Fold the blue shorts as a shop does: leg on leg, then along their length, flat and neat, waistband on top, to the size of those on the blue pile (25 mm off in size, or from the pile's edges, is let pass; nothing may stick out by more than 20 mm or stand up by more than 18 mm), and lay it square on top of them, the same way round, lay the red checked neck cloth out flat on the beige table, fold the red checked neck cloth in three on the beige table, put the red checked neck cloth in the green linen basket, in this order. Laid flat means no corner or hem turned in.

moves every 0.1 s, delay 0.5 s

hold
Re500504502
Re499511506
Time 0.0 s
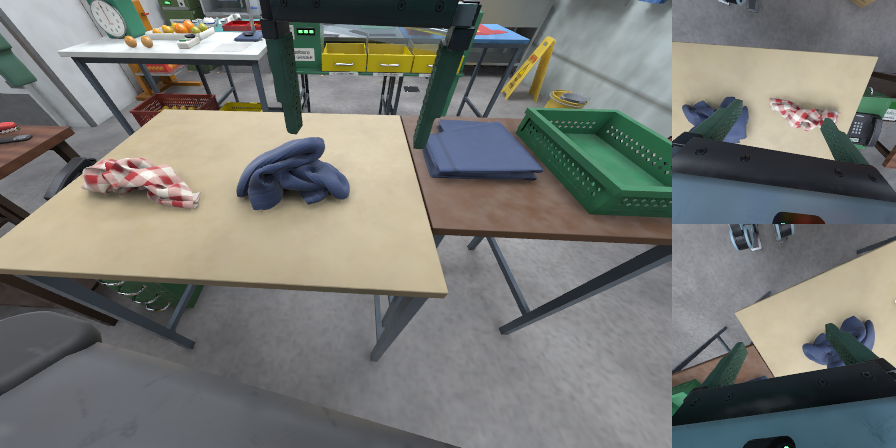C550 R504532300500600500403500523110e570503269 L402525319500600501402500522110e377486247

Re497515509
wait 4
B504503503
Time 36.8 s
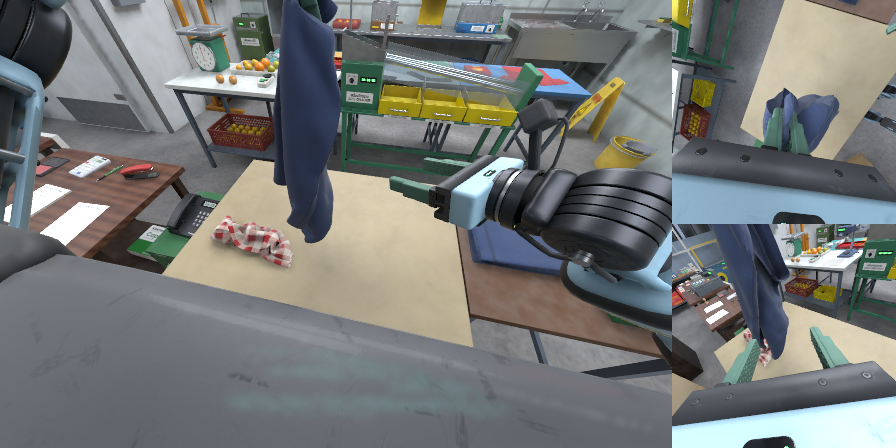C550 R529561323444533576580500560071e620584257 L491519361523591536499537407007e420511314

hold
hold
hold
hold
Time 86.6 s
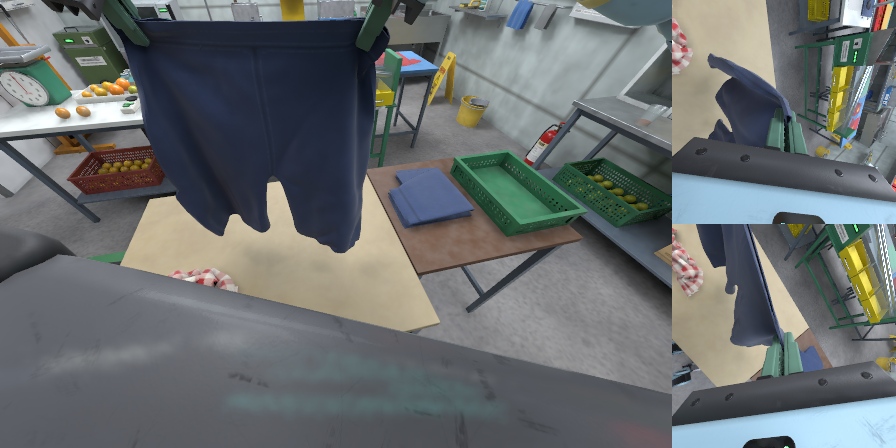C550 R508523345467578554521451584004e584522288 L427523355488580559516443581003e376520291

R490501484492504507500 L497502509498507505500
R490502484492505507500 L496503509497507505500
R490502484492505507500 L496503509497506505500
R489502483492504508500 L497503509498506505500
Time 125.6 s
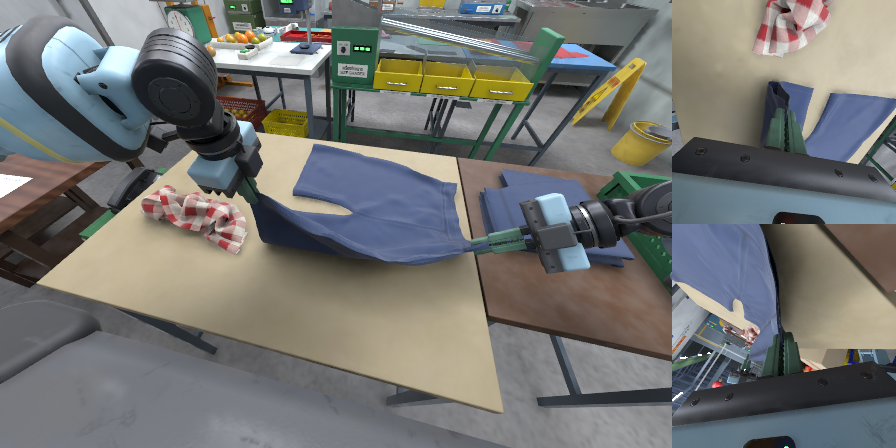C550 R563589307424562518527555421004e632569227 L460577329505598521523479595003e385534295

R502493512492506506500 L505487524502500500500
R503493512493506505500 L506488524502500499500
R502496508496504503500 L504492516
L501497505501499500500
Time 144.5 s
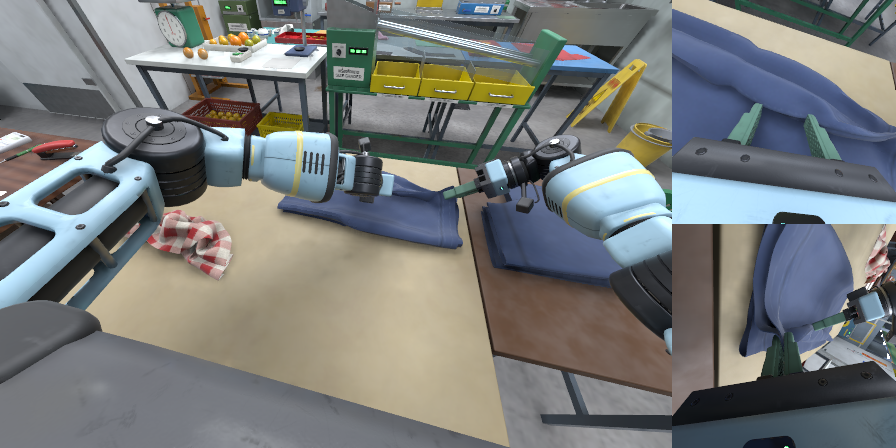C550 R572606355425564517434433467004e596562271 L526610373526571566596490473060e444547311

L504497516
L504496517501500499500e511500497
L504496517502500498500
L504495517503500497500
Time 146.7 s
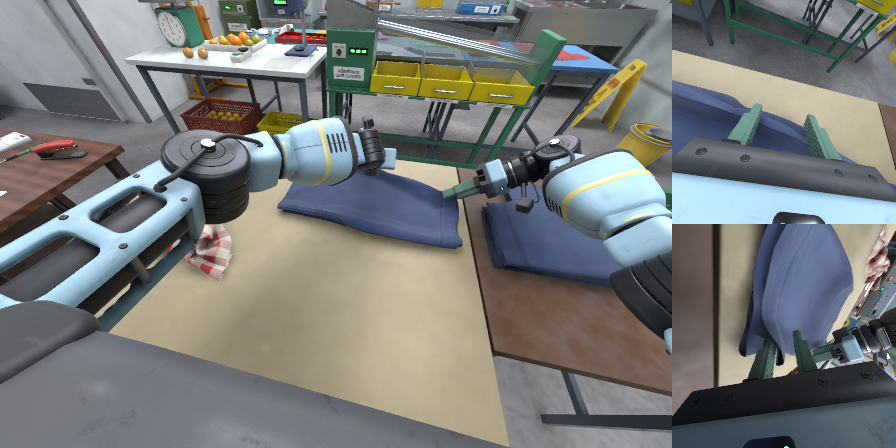C550 R572606355425564517434433467026e596562271 L531605395531564571595486471060e457552308

R510496498 L468485497496495502500e473480503
R508496498 L461487496496495502500
R508497498 L457488496496495501500
R507496499 L454489496495495501500
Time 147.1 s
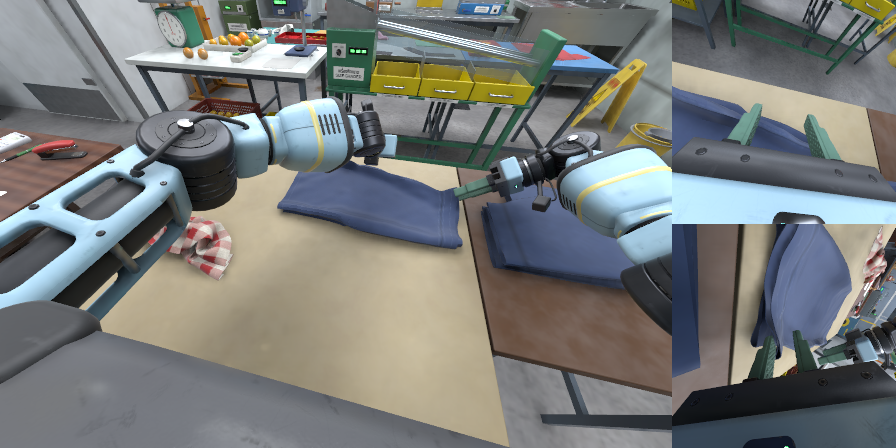C550 R580603354425564517434432467026e598559271 L528594394529565570595487473060e451544310

R506496498 L453490496495495502500
R505495499 L455491496496494501500
R506495499500500499500 L458492496495494500500e469489495
R505493498500500498500 L460491497495494499500
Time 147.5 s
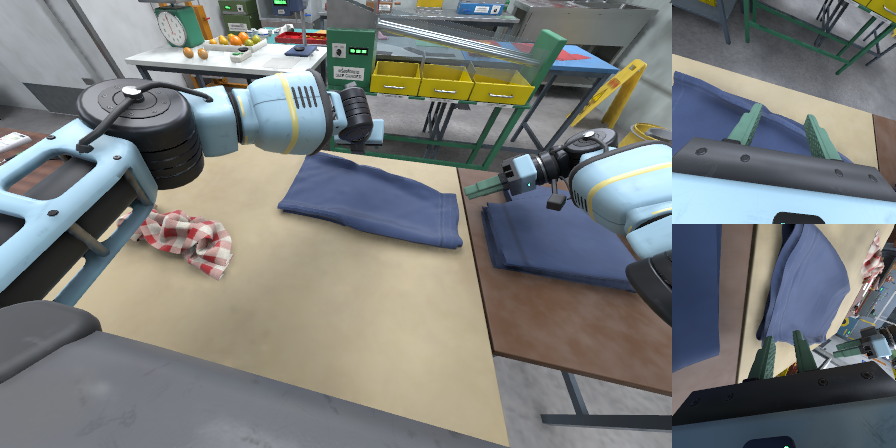C550 R584601353425564517434432467026e597557272 L514588392522569568597487481060e438536311

R505493497499500497500 L460491497495494498500
R505492496499500496500 L463492496494494497500
R504489496500499496500 L462492496494494497500
R504488494500499496500 L461493497495494497500
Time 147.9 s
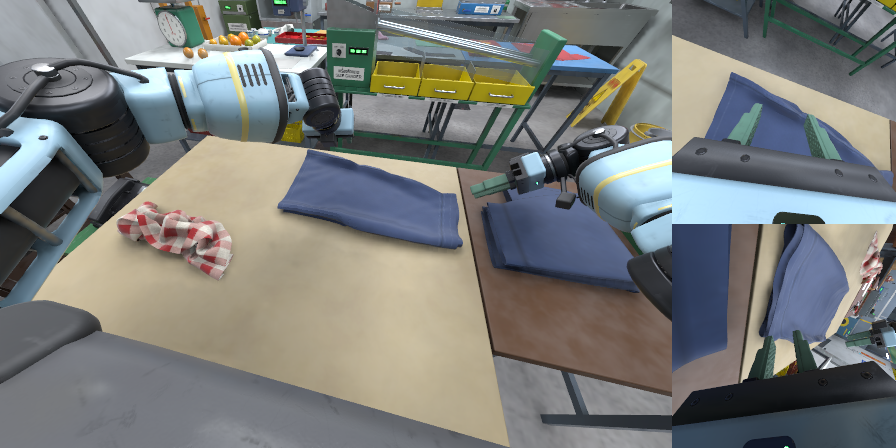C550 R586599352425564517434433467026e596555273 L495583390516574566599488490060e423532310

R503487494500500497500 L461492497495494497500e474496490
R503486493500500497500 L462493497494494497500e477496490
R503484493499499496500 L461493497494494497500e477497489
R502484493499499496500 L461494497495494497500e477500489
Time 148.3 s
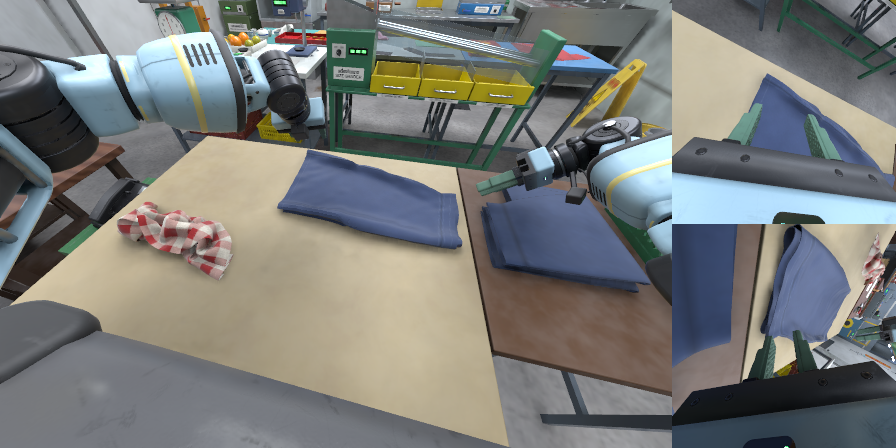C550 R588596351429568517431436467026e603555269 L478580389513578561599484499060e410530307

R500483492500500496500 L461494497495494497500e479499489
R501482492500500497500 L461496497494494497500
R501483492500499497500 L464496497495494497500
R500488496 L477497499497496498500
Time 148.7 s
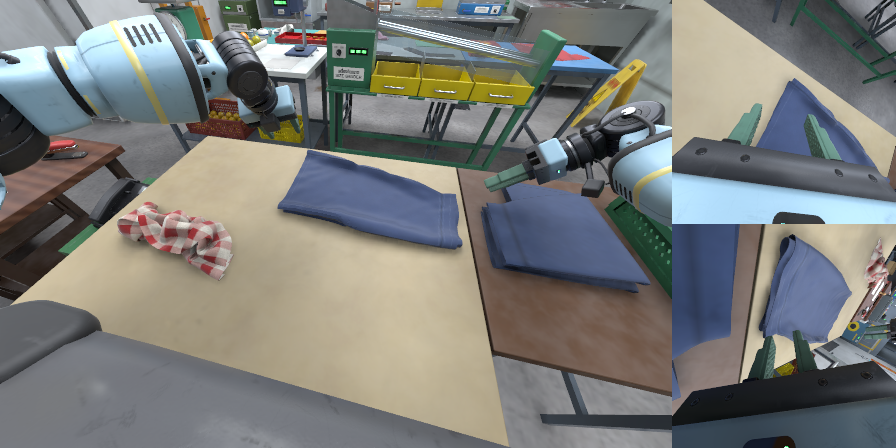C550 R590590348432572516428439467026e609552265 L461577387512583555597480510060e399529302

hold
R500501500499500500500 L500501500
hold
hold
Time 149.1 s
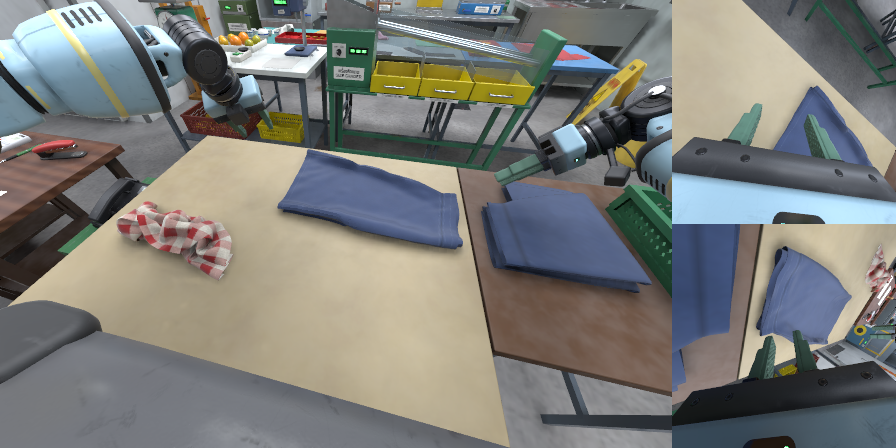C550 R590583345436576515425443467026e613549261 L444574386511586550595476520060e390529298

R498500500504494498528
R497500500508488496500
R497500500509486495500
R497501500509486495500
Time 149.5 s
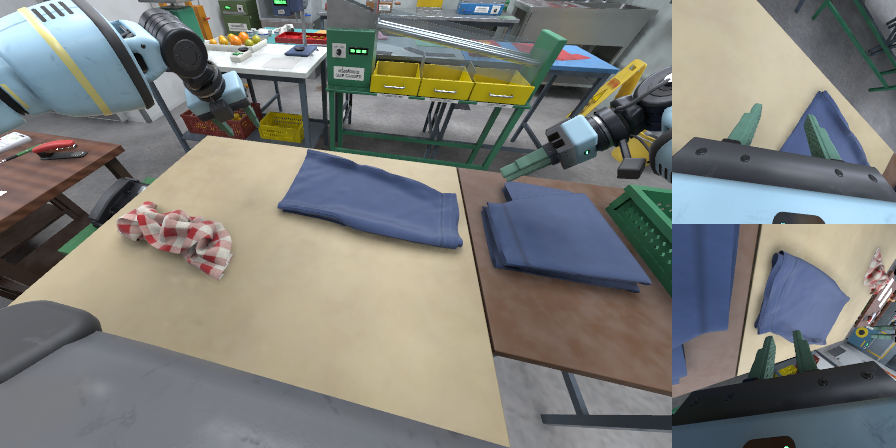C550 R590581344437576514424444467026e613548261 L441574386511587548594475522060e390529297

R496501499509485495500
R496501499509485495500
R497501500510485495500
R497502500510486496500
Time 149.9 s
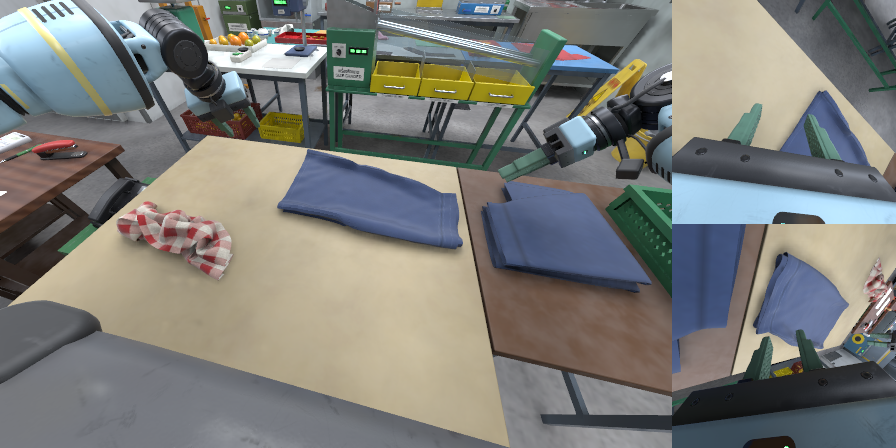C550 R590581344439578513426450455048e613548262 L441574386511587548594475523060e390529297

R497502500509486496500
R497502500509486495500
R497501500509486495500
R497502500509485495500
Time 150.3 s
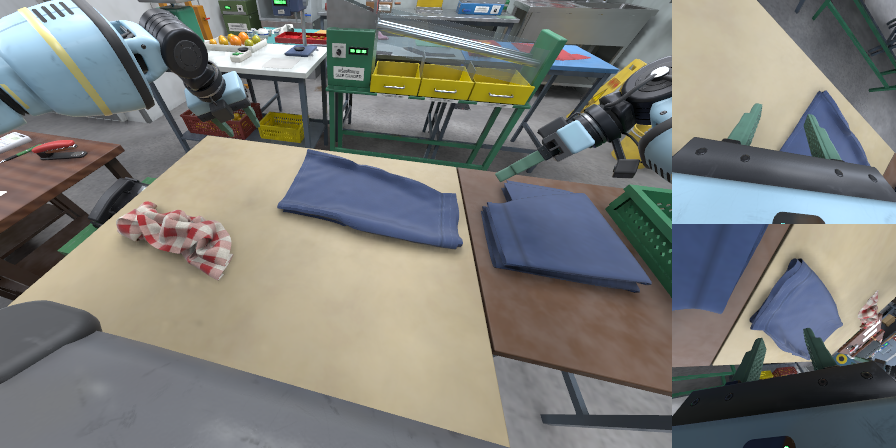C550 R588581344442581510436462433054e612547263 L441574386511587548594475523060e390529297

R497502500509485495500
R496502500509486495500
R497502501509486495500
R497502501509486495500
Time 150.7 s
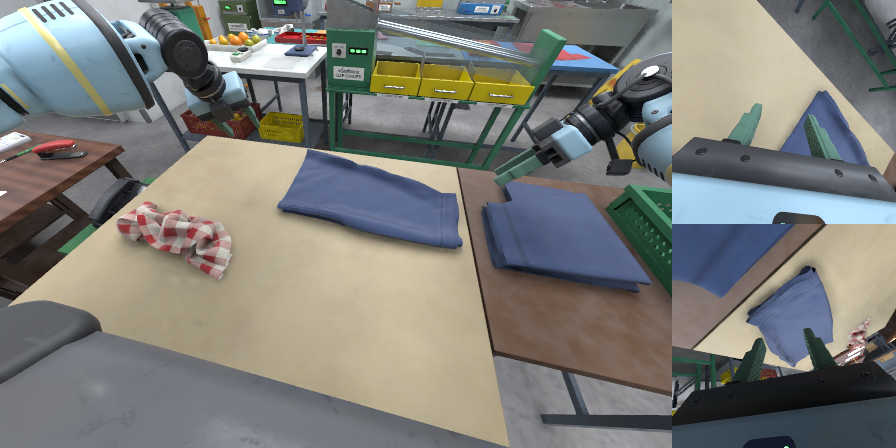C550 R587582344445583510450477417054e611547263 L441574386511587548594475523060e390529297

R496502501509486495500
R497502500509486495500
R497503500508485496500
R497503500507484496500
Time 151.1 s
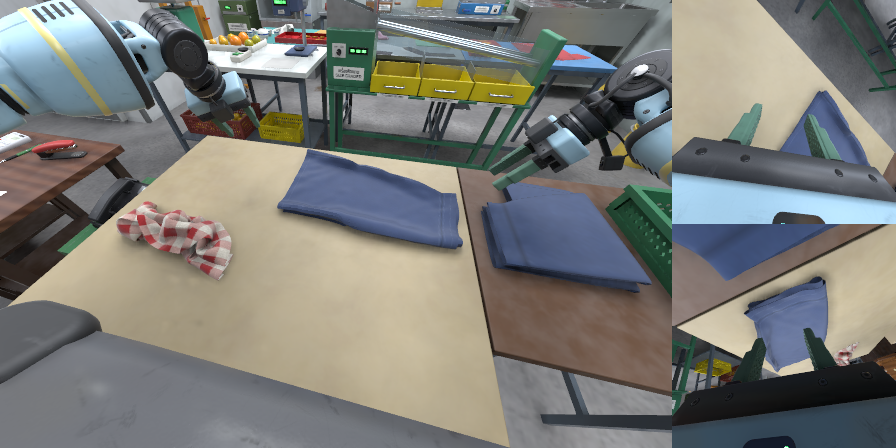C550 R585583344450586510468492406054e611547263 L441574386511587548594475522060e390529297

R496503500506484495500
R496503500505484495500
R497504500504483496500
R498505500505483496500
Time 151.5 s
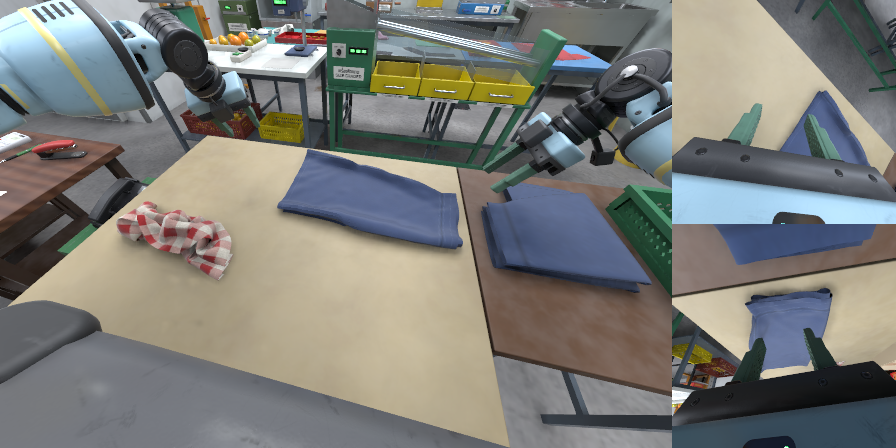C550 R584583344454588511489507401054e611548263 L441574386511587548594475522060e390529297

R497505501505484495500
R497505500505484495500
R497505500505484495500
R497506500505484496500
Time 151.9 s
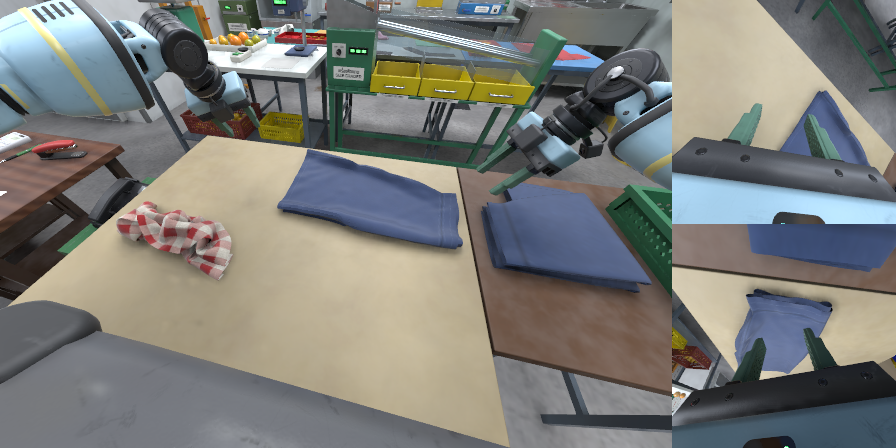C550 R582585344458590507514515402054e609547265 L441574386511587548594475523060e390529297

R496507501505484496500
R497508501505483495500
R497508500505483495500
R497508500505484495500
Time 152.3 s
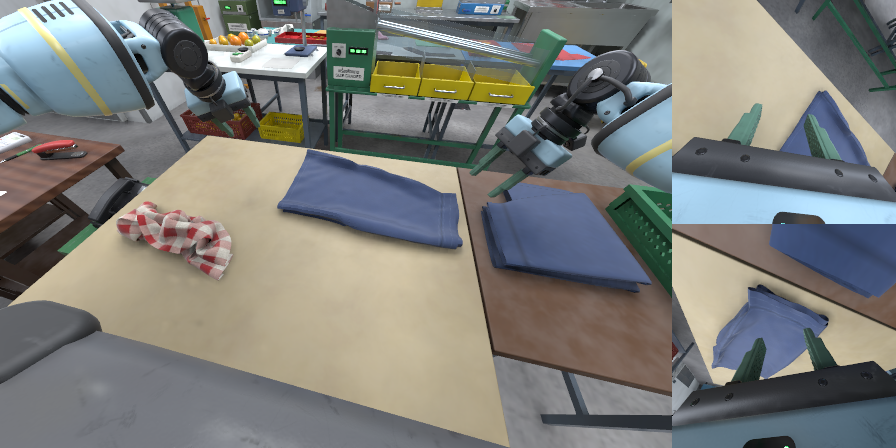C550 R581587344463593504539520410054e607547267 L441574386511587548594475523060e390529297

R497508501505484496500
R497508501505484496500
R497509501505484495500
R496509501505484495500
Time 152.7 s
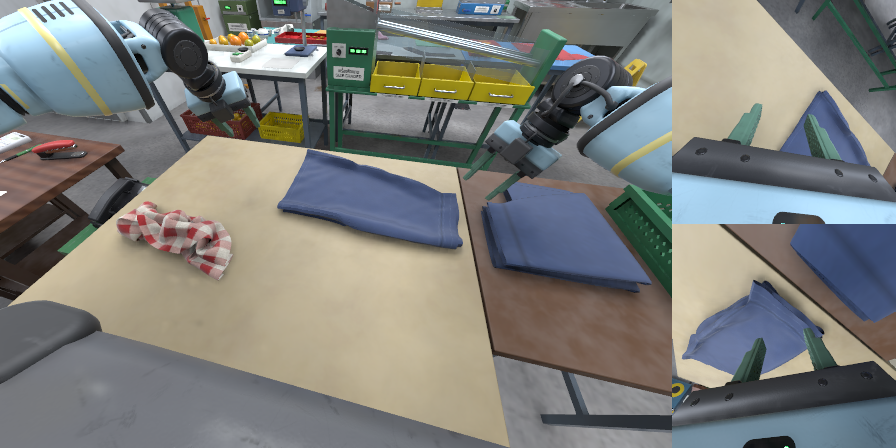C550 R580590345468595502562522424054e605548268 L441574386511587548594475523060e390529297

R496509501505483495500
R497509501505483496500
R498509501505484496500
R498509501504485496500
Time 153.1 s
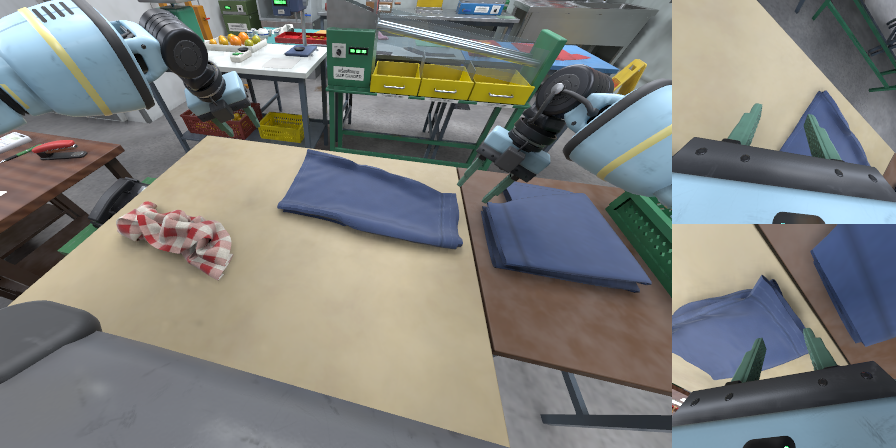C550 R579594345474597502579522443054e604549268 L441574386511587548594475523060e390529297

R498505501503491497500
hold
R500500500
hold
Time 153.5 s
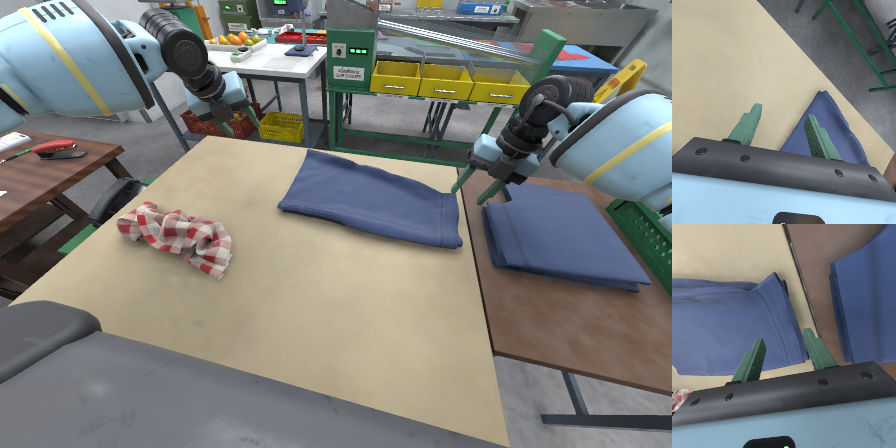C550 R577598345480598503592520466054e604550269 L441574386511587548594475523060e390529297

R500502500
R499510500500500501500
R498519501
R497524501499499501500
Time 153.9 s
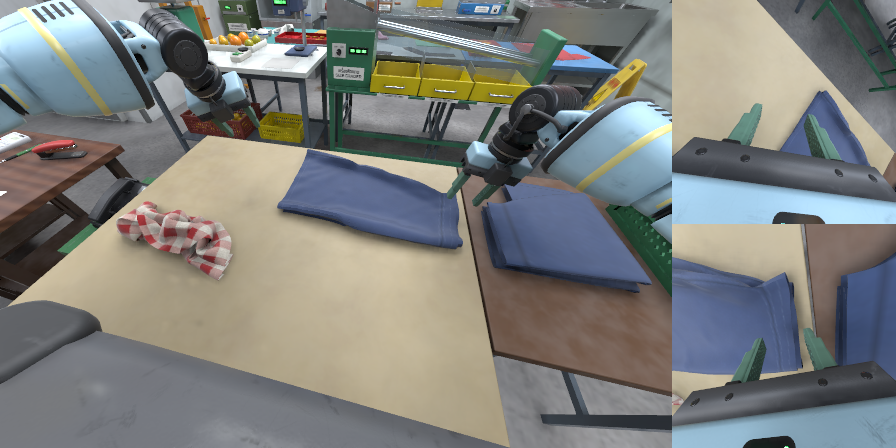C550 R576599346483598505596517477054e604550269 L441574386511587548594475522060e390529297

R497522501499499501500
R498514501500500501500
R499505500
hold
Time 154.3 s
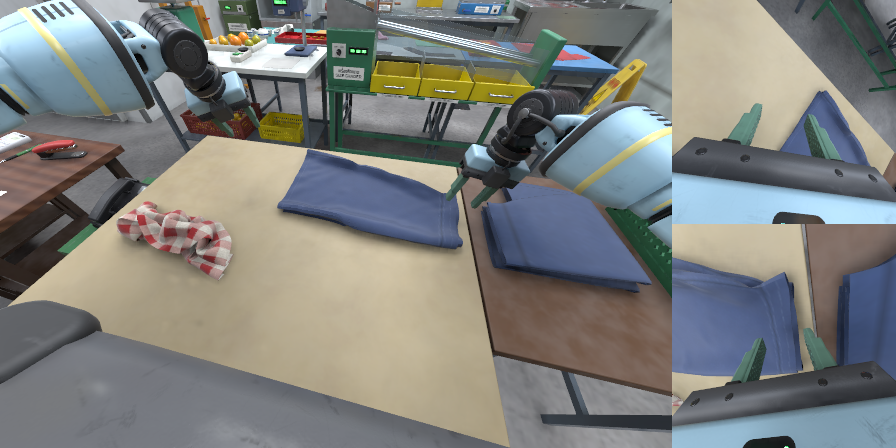C550 R576604346482598505596518477054e603553269 L441574386511587549594475522060e390529297

hold
hold
R500502500
R500504500
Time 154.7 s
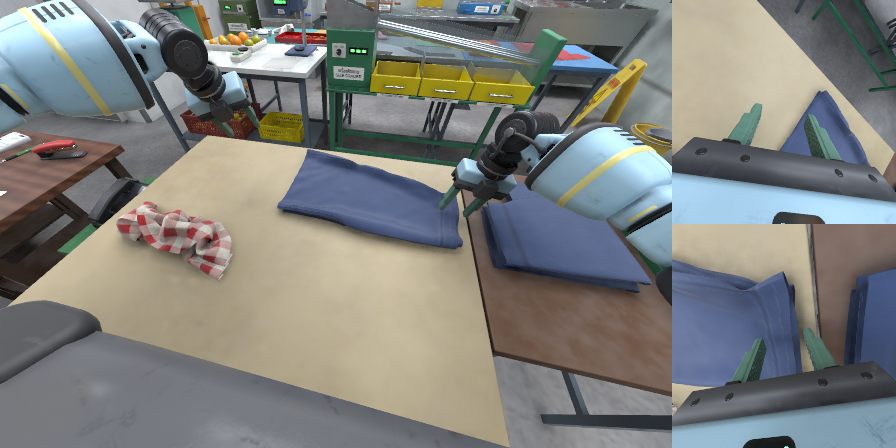C550 R575610346481598504596519478054e602556269 L441574386511587548594475523060e390529297

R500506500
R500506500
R500506500
R500506500
R500506500
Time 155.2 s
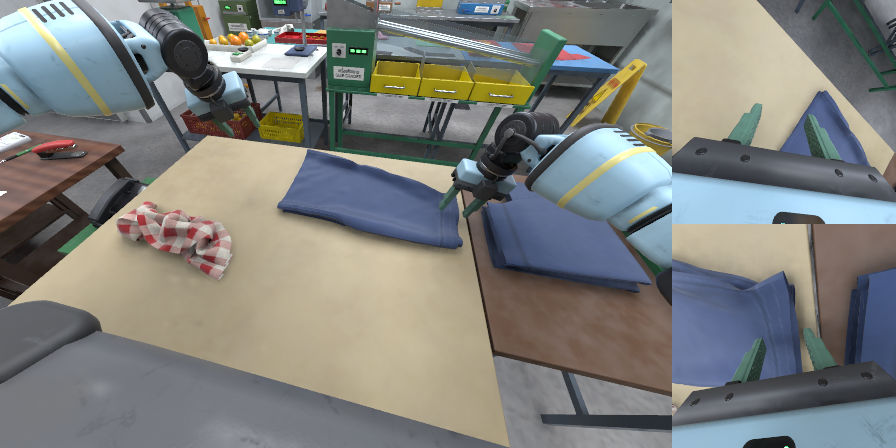C550 R575610346481598504596519478054e602556269 L441574386511587548594475522060e390529297

R500506500
R500506500
R500500500
hold
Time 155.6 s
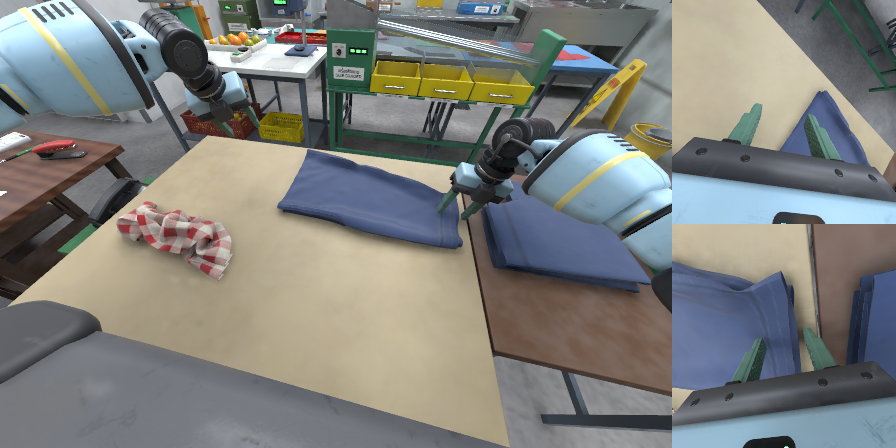C550 R575613346481598504596519478054e602557269 L441574386511587548594475523060e390529297

hold
hold
hold
hold
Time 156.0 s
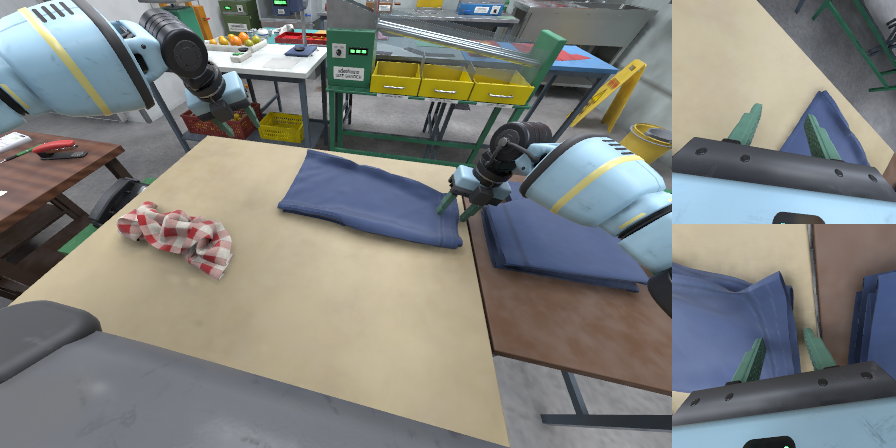C550 R575614346482598504596519478054e602558269 L441574386511587549594475522060e390529297

R500500500500500500460
R498500501500500500460
R496500501500500500460
R495500501501500500490
R495501501501500500491
R496503501500501500494
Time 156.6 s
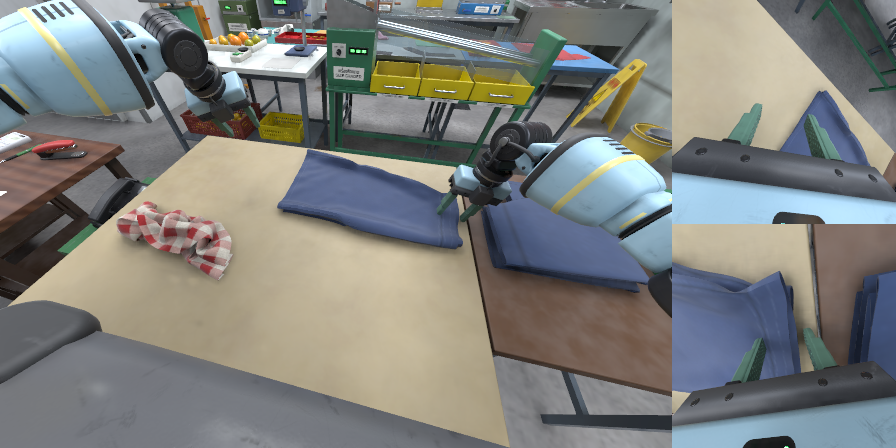C550 R575614346481598504596519478053e602558269 L441574386511587548594475522060e390529297

R495504501499500500495
R495504501
R495503501500500500500
hold
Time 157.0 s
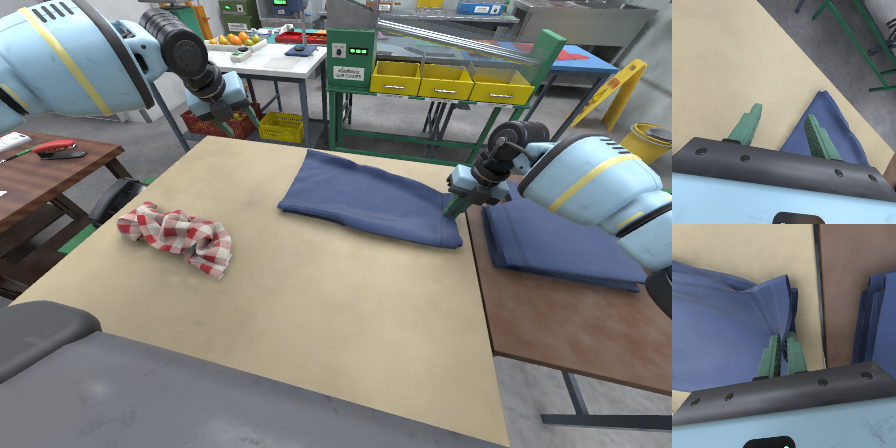C550 R574614346481598505596519478016e602558269 L441574386511587549594475523060e390529297

R498504500
hold
hold
hold
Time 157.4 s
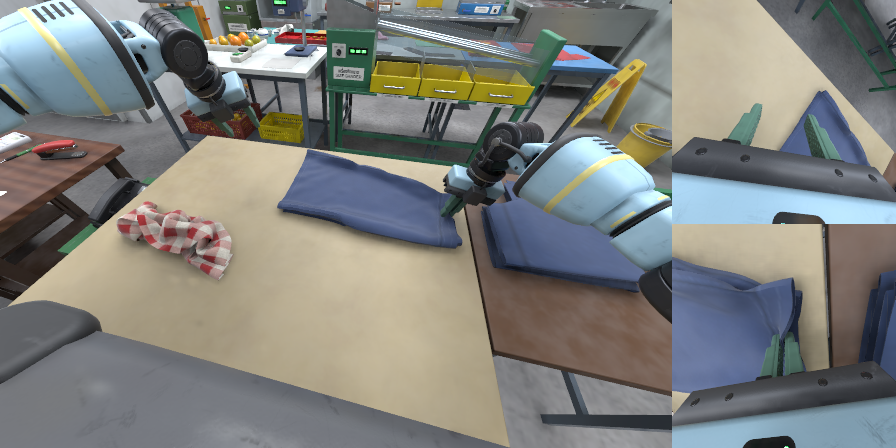C550 R572614347481598504596519478005e600558270 L441574386511587549594475522060e390529297

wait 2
R501500500
R503497499
R505496499
R505495499
R503496499
hold
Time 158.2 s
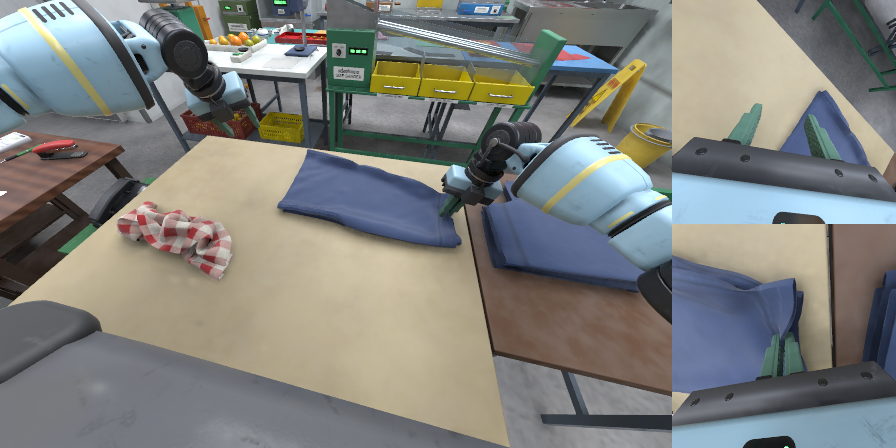C550 R572614347481598505596519478005e600558270 L441574386511587549594475522060e390529297

hold
hold
R502498502500500498540
R503495503499500497540
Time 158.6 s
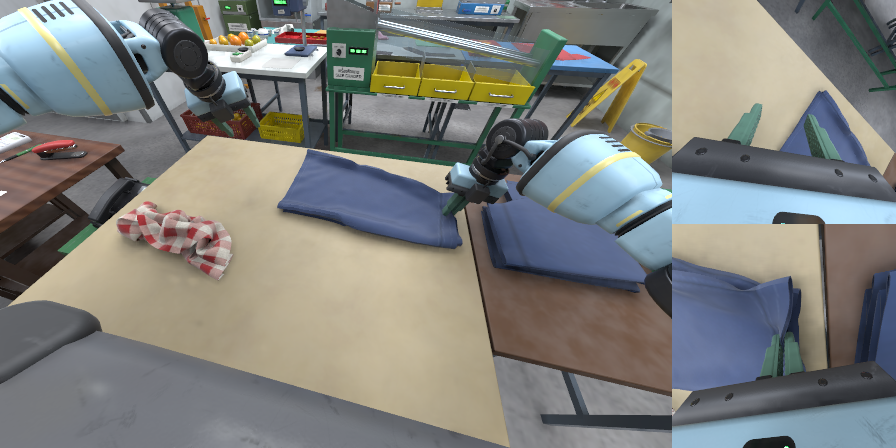C550 R573612346481598504596519478005e601557269 L441574386511587549594475522060e390529297

R504494504499500497540
R504495504499500497528
R504495504499500497500
R504494503500500497500
R504494503500500497500
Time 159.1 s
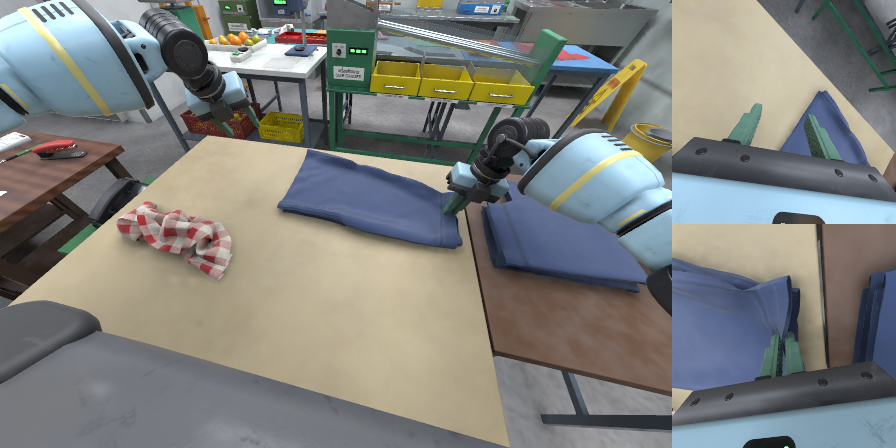C550 R574612347483598504596518478020e600556270 L441574386511587549594475523060e390529297

R503495503499500497500
R502497503
R501499501500500499500
hold
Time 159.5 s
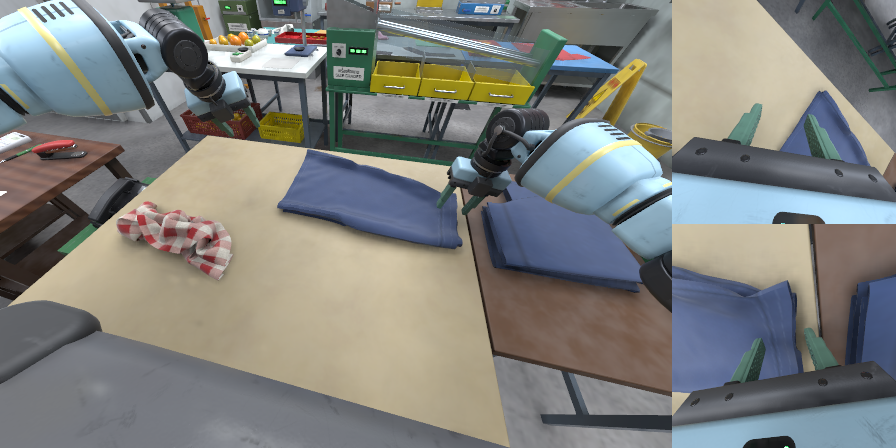C550 R575609348487599503596513477056e598554272 L441574386511587548594475523060e390529297

hold
hold
hold
R498505502
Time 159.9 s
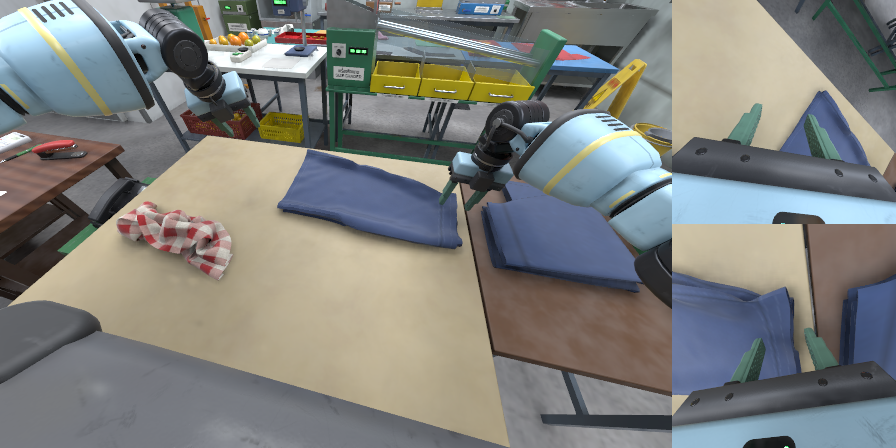C550 R577608350490600502597510477056e596553273 L441574386511587548594475523060e390529297

R496510503
R495512503
R495510503500500499500
R497507502
hold
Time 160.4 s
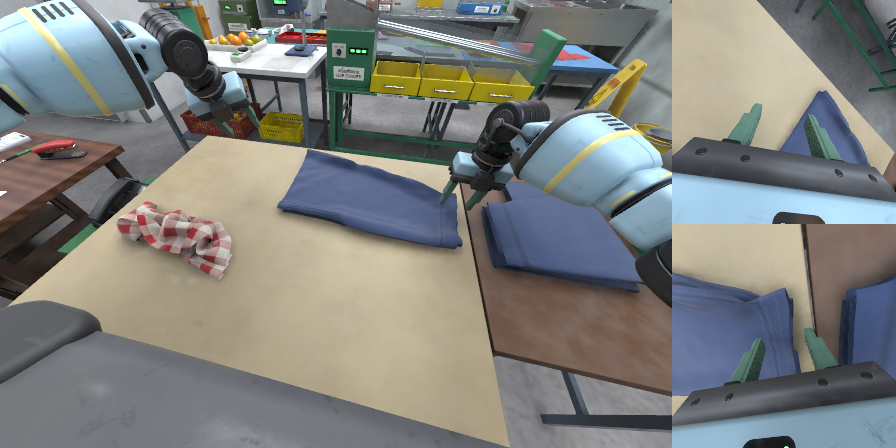C550 R576608350491600502597510477056e596553273 L441574386511587549594475522060e390529297

hold
hold
R500501500
R500503500
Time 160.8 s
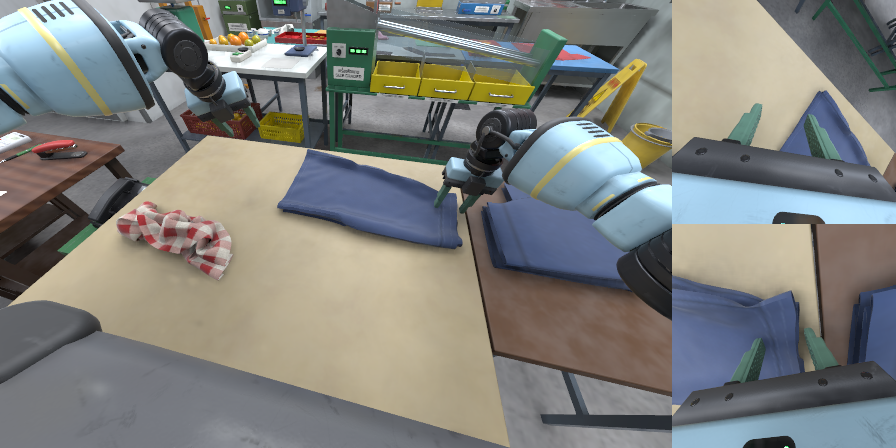C550 R575612351491600502597509477056e593555274 L441574386511587548594475523060e390529297

R500505500
R500506500
R500506500
R500505500
R500500500
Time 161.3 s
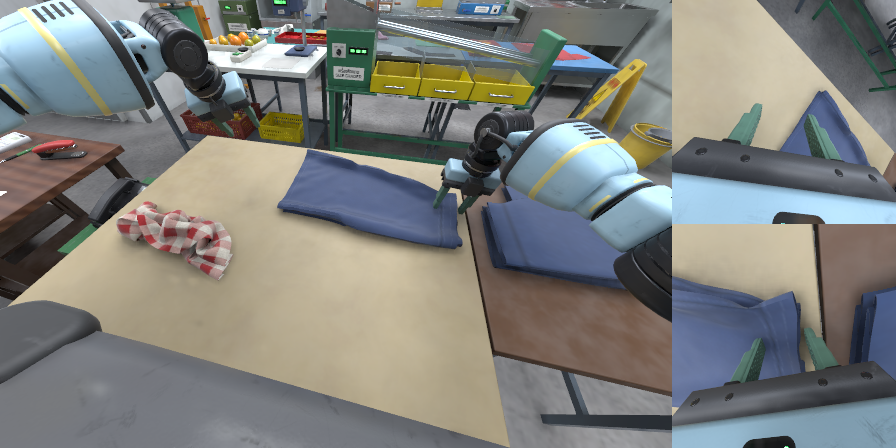C550 R575613351491600502597509477056e593555274 L441574386511587548594475522060e390529297

hold
hold
hold
hold
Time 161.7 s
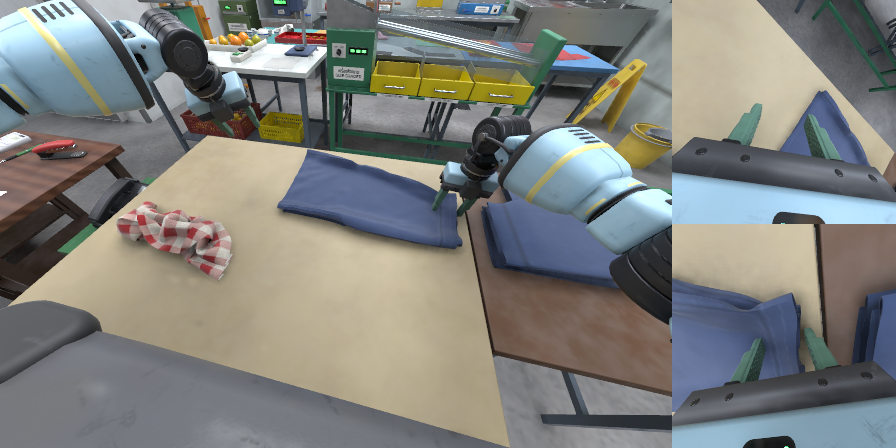C550 R575615351492600502597509477056e593556274 L441574386511587549594475522060e390529297

hold
R500500500500500500486
R498501501500500502500
R495502502500500503500
R495503502
hold
R497504501
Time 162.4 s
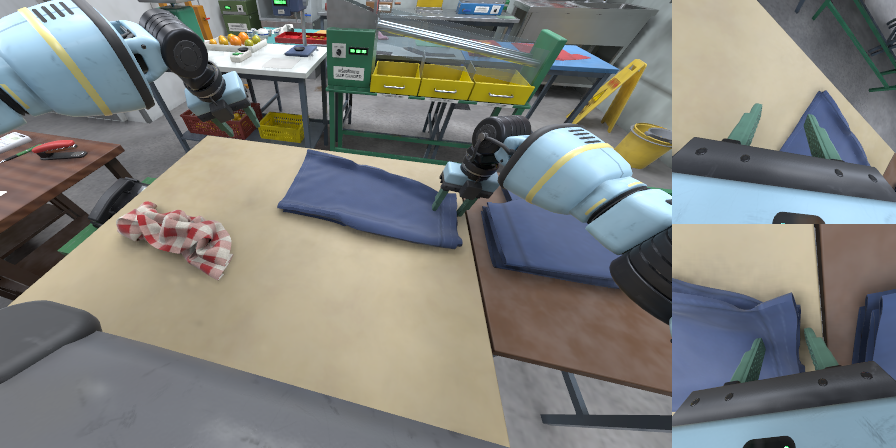C550 R575615351491600502597509477056e593556274 L441574386511587548594475523060e390529297

R497504501
R497504501501499502500
hold
hold
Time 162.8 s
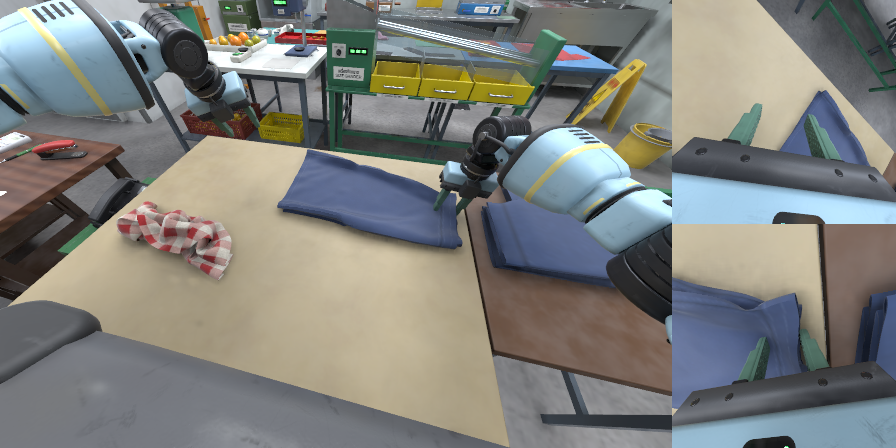C550 R574615352490599502597511477043e592556275 L441573386511587549594475522060e390529297

R496504501500500501490
R493504502501500503490
R490504502501499505490
R492505501501499505500
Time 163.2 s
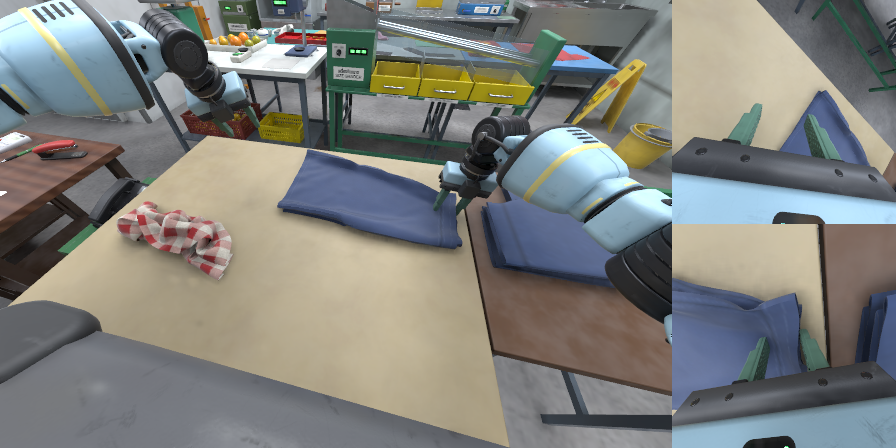C550 R574615351489599503597511477042e593556275 L441573386511587549594475522060e390529297

R492505501
hold
R500501501500500500500
hold
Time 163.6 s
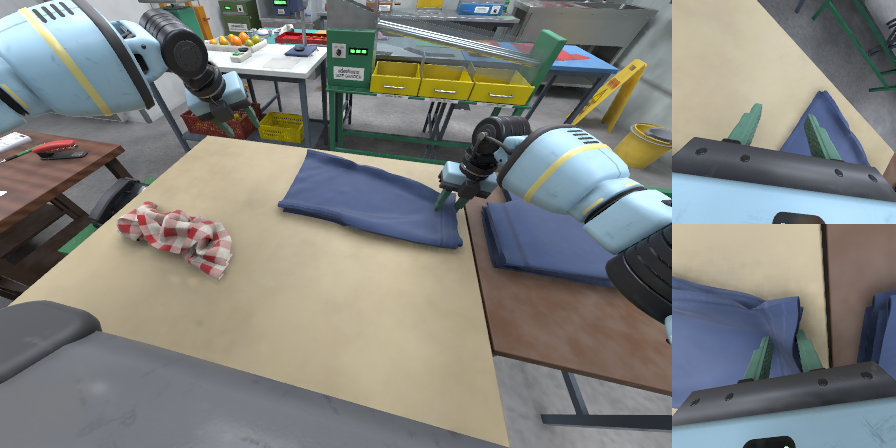C550 R573615352488599503596513477034e593557274 L441574386511587549594475522060e390529297

hold
hold
hold
R499501500500500501490
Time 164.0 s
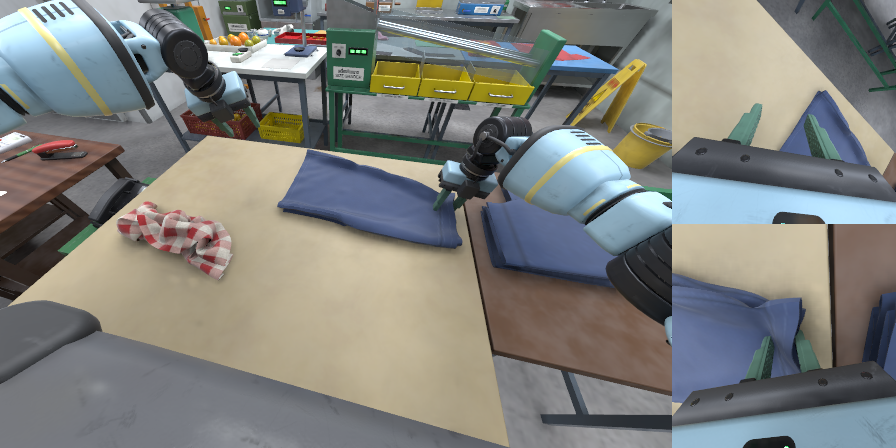C550 R572615352485599503596515478029e592557275 L441573386511587549594475522060e390529297

R497503500501500504500
R494504500501500507500
R495504499501500506500
R495505499
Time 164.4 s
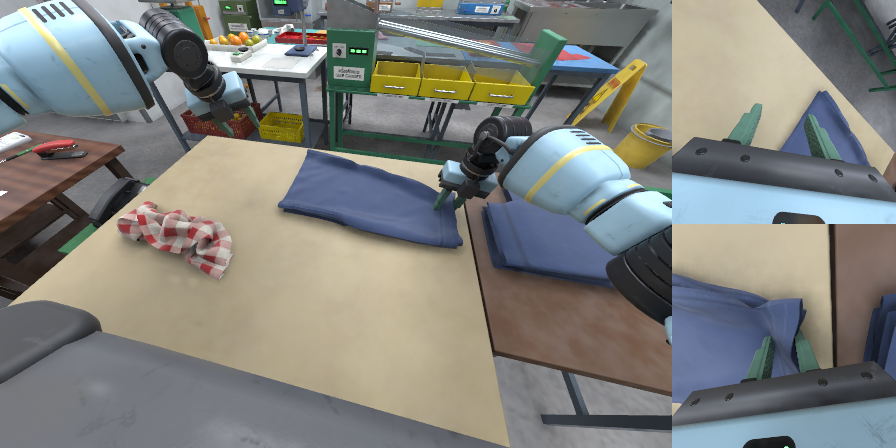C550 R572615352485599504596515478029e593557274 L441573386511587549594475522060e390529297

hold
hold
hold
R494505500499500502490
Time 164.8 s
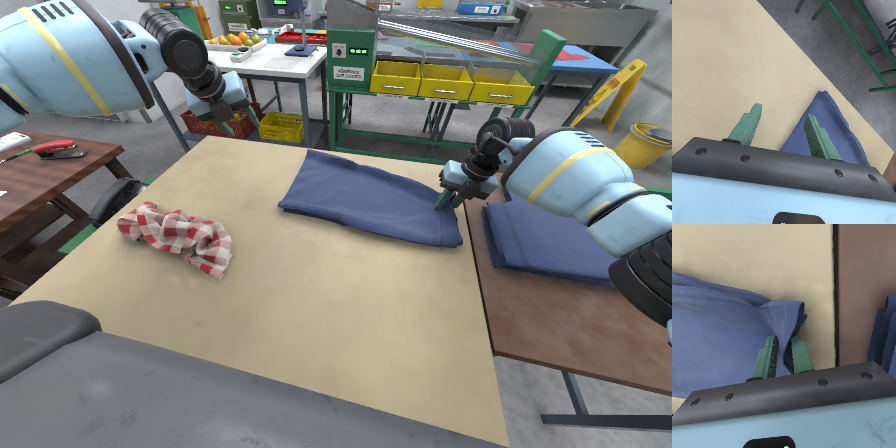C550 R571615352479598505595521478020e594558273 L441573386511587549594475522060e390529297

R492504500500500506490
R492502501501500508493
R497502501501500506494
R499503501500500502495
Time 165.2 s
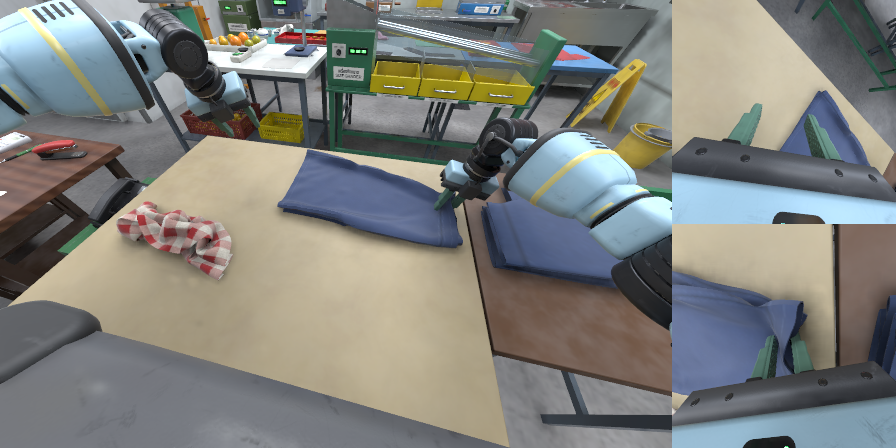C550 R571615352479598506595522478020e594558273 L441574386511587549594475522060e390529297

R499504500
hold
R500504500
hold
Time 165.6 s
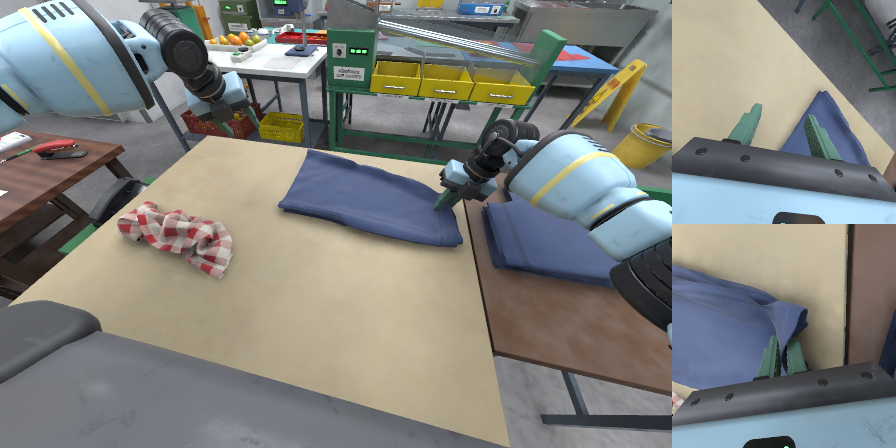C550 R569615352471596506593529478008e595559273 L441574386511587549594475522060e390529297

hold
R499498500
R498491500
R497487501
R497486501
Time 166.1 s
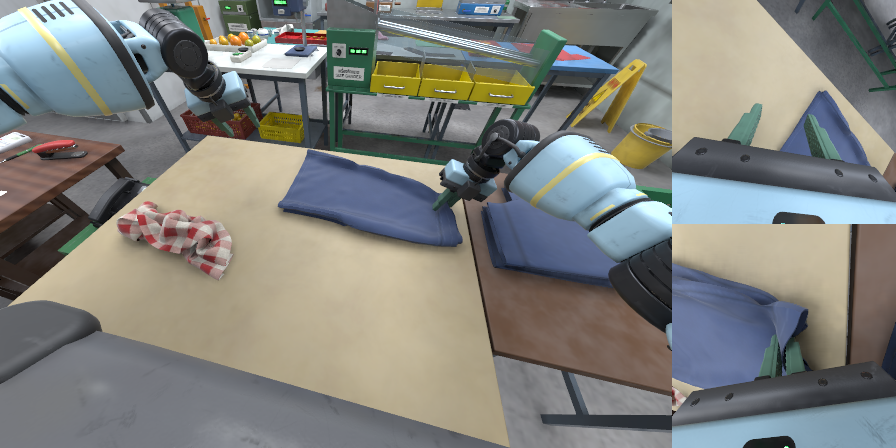C550 R569615353471595506593530478007e595559273 L441573386511587549594475522060e390529297

R497486501
R497487500
R498492500
hold
hold
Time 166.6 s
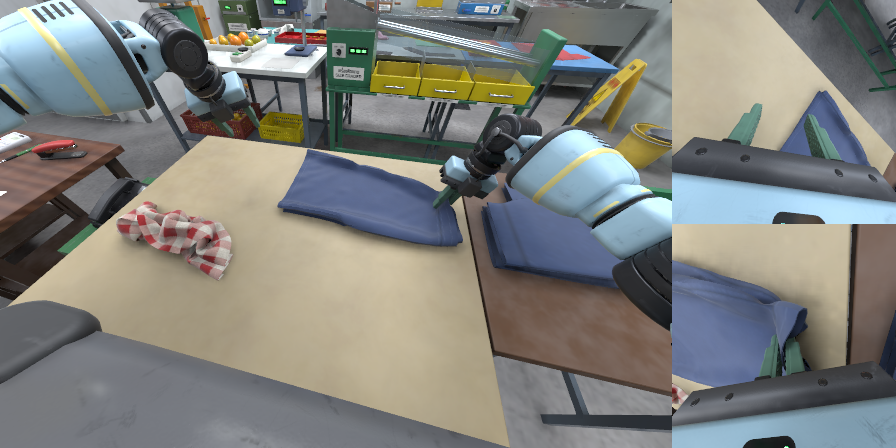C550 R568611352471596506593529478007e595557273 L441574386511587548594475523060e390529297

hold
R500499500
hold
hold
